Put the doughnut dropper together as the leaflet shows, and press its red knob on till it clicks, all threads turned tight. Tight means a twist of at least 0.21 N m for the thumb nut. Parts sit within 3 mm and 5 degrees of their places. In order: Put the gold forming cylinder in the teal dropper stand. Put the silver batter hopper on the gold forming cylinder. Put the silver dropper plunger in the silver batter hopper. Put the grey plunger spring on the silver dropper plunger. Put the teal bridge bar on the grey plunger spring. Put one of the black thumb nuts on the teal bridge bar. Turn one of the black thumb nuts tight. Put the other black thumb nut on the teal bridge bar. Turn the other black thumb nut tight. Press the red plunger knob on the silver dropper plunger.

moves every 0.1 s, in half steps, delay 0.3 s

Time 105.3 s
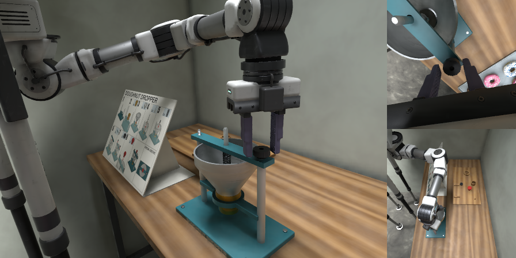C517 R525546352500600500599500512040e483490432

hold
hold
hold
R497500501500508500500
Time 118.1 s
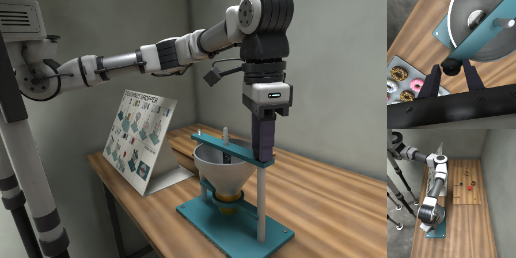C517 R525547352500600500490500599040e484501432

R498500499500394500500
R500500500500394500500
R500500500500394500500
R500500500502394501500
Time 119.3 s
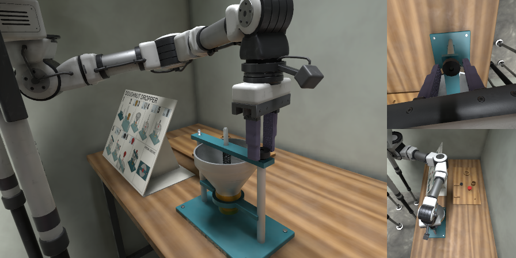C517 R525547352500600500434500425040e484499432

R500500500502394501500
R500498500502394501500
R500500500502394501500
R500500500502394501500e499498502
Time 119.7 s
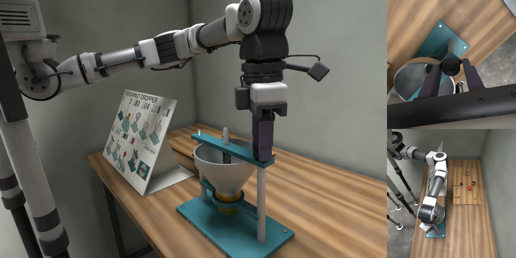C517 R526547352500600500506500400040e484497433

R500500500502394501500
R500500500502394501500
R500500500502394501500
R498500499502402501500
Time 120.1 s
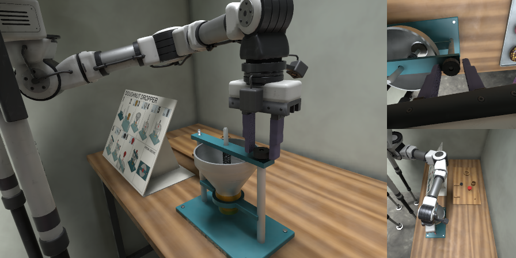C517 R526546352500600500574500432040e483495432

R500500500503436499500
hold
R500500500500496500500
hold
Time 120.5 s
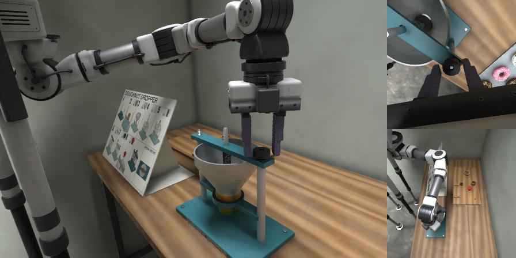C517 R525547352500600500600500501040e483493432

R500500500500500500460
hold
hold
hold
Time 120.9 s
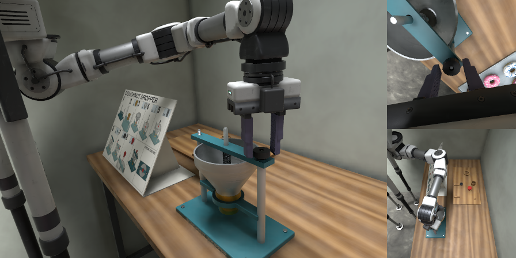C517 R526547352500600500599500512040e483492432

hold
hold
R500500500499508502500
R500500500499544502500
R500500500498584499500
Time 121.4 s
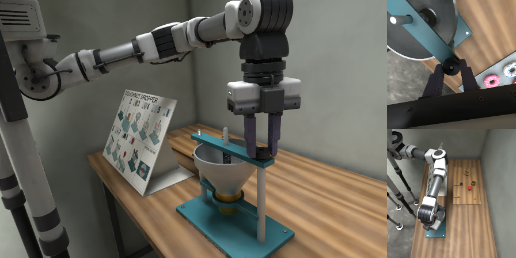C517 R526546352500600500599500512029e483492432

R500500500498606499500
R500500500498610499500
R500500500498610499500
R500500500497608501500
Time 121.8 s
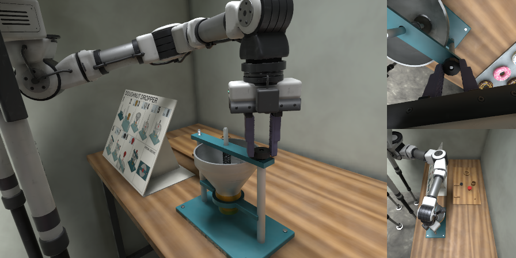C517 R525547352500600500598500482029e483493432

R500500500496608500500
R500500500497610498500
R502500501497610498500e503514499
R501500498498610499500
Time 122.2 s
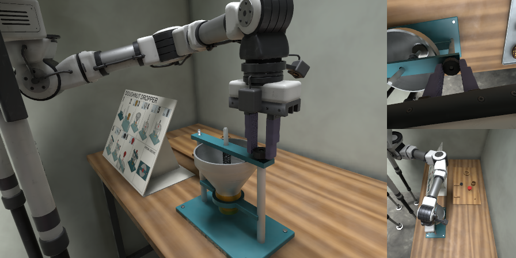C517 R525547352499600501556501417029e484495432

R501500498497610501500
R501500498496610500500
R501500498496608500500
R501500498496608500500
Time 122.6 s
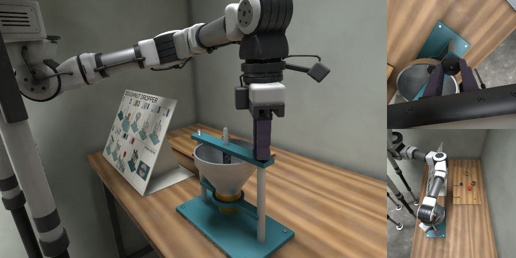C517 R525547352500600501480501402029e484497432

R501502498497610501500
R501502498497610501500
R501502498497610501500
R499502497497610501500
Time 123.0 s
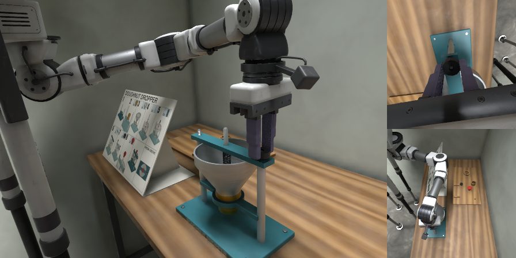C517 R525547352500600500416500446029e484498432

R499502497497610501500
R499500497497610501500
R499500497497610501500
R499500497497608501500
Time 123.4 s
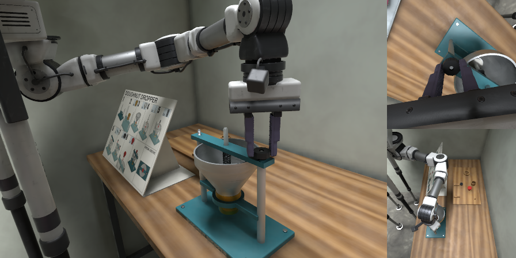C517 R526547352500600500403500522029e484499432

R498500499498598499500
R498500499498588499500e501514503
R498500499497574501500
R498500499497560501500
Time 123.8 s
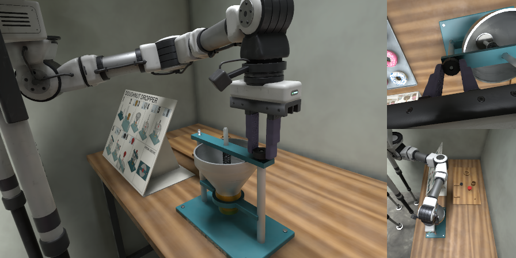C517 R526547352500600500447500585029e484500432

R500502500498536499500
hold
hold
R500502500500514500500
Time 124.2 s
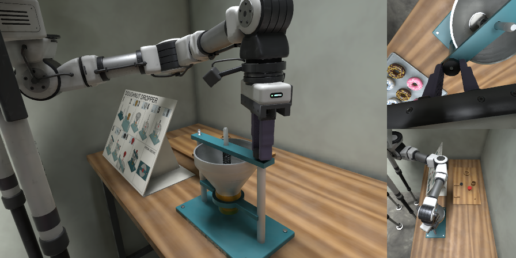C517 R525547352500600500498500600029e484502432

R500502500500528500500
R500502500500534500500
R500500500500534500500
R500500500500524500500
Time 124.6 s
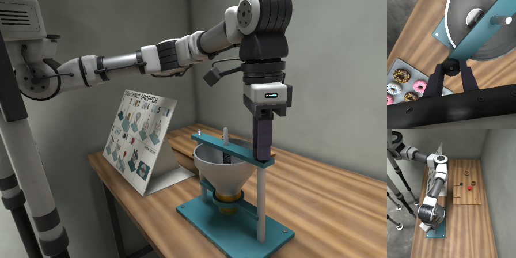C517 R525547352500600499507501600028e484502432

hold
hold
R500500500500504500518
hold
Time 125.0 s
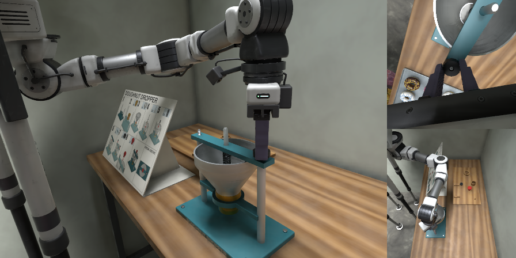C517 R525547352500600500527500596028e484502432

hold
hold
hold
hold
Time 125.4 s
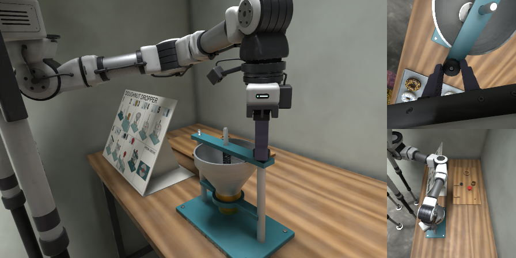C517 R525547352500600500528500596038e484502432

Re498488503
R501500498e494462506
R501500498e491440504
Re488432500
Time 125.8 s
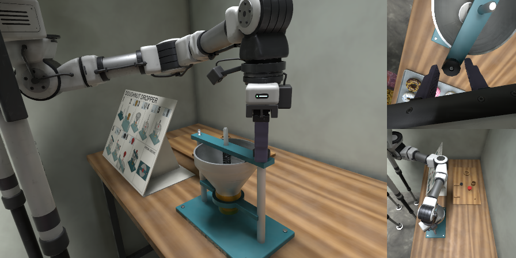C517 R525547352500600500529500596046e484502432

R498500499e486432496
Re485434491
Re484440488
hold
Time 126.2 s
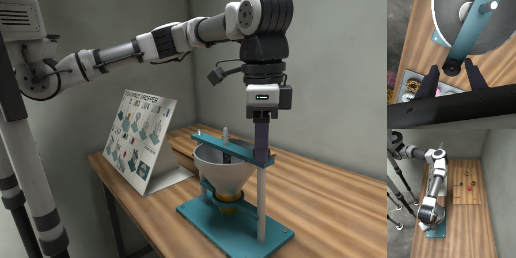C517 R525547352500600500529500596046e483492432

hold
hold
hold
R500476500
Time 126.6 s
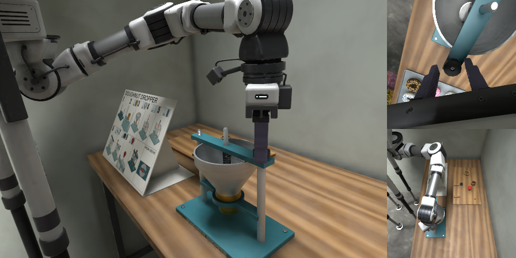C517 R525547352500600500529500596046e480480430

R501456503500498500500
R501454517500490500500e494494517
R500466535500482500500e494498534
R499484563500472500500e491506558
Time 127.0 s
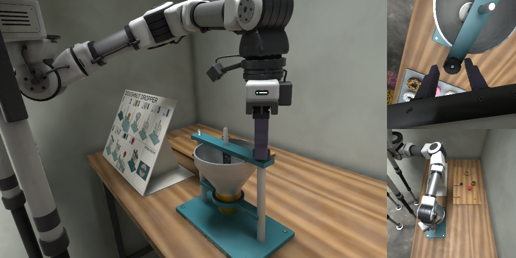C517 R525544352500600500529500596046e480480430

R499498586500466500500e486514578
R499512598500464500500
R498518599500462500500
R495524597502462501500
